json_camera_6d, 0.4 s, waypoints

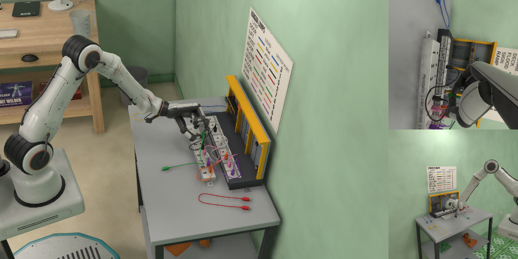R 42 31 1725, 60 79 -11, 74 -50 46, 0, tips 26 51 154, 26 79 156, 9 64 89, -15 61 79, -31 60 72. Base. Camera 2033, 4 -76 -65
{"arm": {"position": [0.042, 0.031, 1.725], "rotation": [-0.311, 0.355, 0.881, 0.736, -0.497, 0.460], "gripper": 0.000, "thumb": [0.026, 0.051, 0.154], "index": [0.026, 0.079, 0.156], "middle": [0.009, 0.064, 0.089], "ring": [-0.015, 0.061, 0.079], "little": [-0.031, 0.060, 0.072]}, "base": [0.000, 0.000, 0.000]}

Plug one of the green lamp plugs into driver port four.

{"arm": {"position": [0.040, 0.056, 1.747], "rotation": [-0.314, 0.381, 0.870, 0.736, -0.482, 0.477], "gripper": 0.000, "thumb": [0.026, 0.060, 0.150], "index": [0.028, 0.069, 0.151], "middle": [0.009, 0.064, 0.089], "ring": [-0.014, 0.062, 0.079], "little": [-0.031, 0.060, 0.071]}, "base": [0.000, 0.000, 0.000]}
